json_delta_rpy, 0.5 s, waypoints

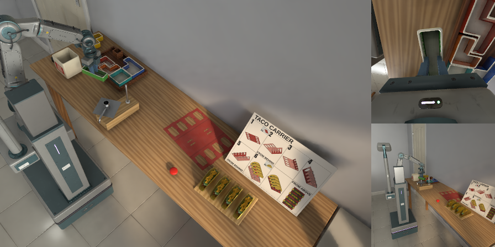R 24 -399 103, 0 1 -100, 35 -94 -1, 21. Base. Camera -1175 142 1300, 40 -46 -80, -69 -72 7

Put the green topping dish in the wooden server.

{"arm": {"position": {"x": 101.1, "y": -115.0, "z": 1.7}, "rotation": {"roll": -0.6, "pitch": -0.6, "yaw": 44.1}, "grip": 0.24}}
